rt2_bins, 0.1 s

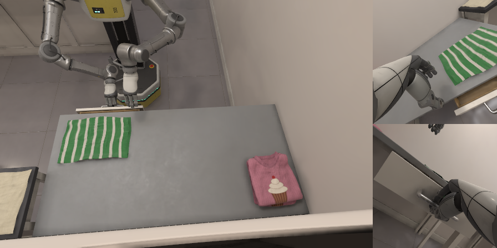R 668 17 710, 60 0 -80, 80 0 60, 0, tips 18 48 131, 24 57 134, 6 54 133, -11 57 132. L 772 179 961, -6 -5 -100, -100 -1 6, 71, tips 12 -7 134, 25 -94 135, 6 -94 136, -12 -95 131. Base. Camera 1378 395 1844, -44 6 -89, 7 100 3

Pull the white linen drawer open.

0 125 128 128 128 128 128 255 127 128 128 128 128 128 128 128 128 128 128 128 128 128 128 128 128 128 80 128 128 128 128 128 128 128 128 128 128 128 128 128 128 128
